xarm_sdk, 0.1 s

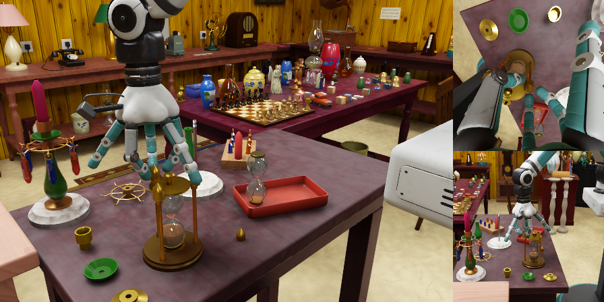R 524 332 158, -7 -1 -100, 43 -90 -2, 30, tips 0 -24 146, 107 -34 135, 14 17 146, -12 19 146, -104 -33 137. Camera -24 628 433, 71 -60 -37, -65 -76 0
arm.set_servo_cartesian([524.0, 331.6, 158.0, -178.6, 3.8, 25.5])
arm.set_gripper_position(159)
arm.move_thumb(0.0, -23.5, 146.0)
arm.move_index(106.7, -34.4, 134.7)
arm.move_middle(14.2, 17.2, 146.2)
arm.move_ring(-11.9, 19.0, 146.2)
arm.move_little(-103.6, -33.4, 136.9)

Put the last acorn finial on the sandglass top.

arm.set_servo_cartesian([523.5, 331.0, 178.9, -178.6, 3.8, 26.5])
arm.set_gripper_position(162)
arm.move_thumb(0.0, -23.0, 146.0)
arm.move_index(112.3, -36.6, 129.6)
arm.move_middle(14.5, 17.7, 146.2)
arm.move_ring(-13.2, 18.8, 147.0)
arm.move_little(-111.6, -36.4, 129.9)
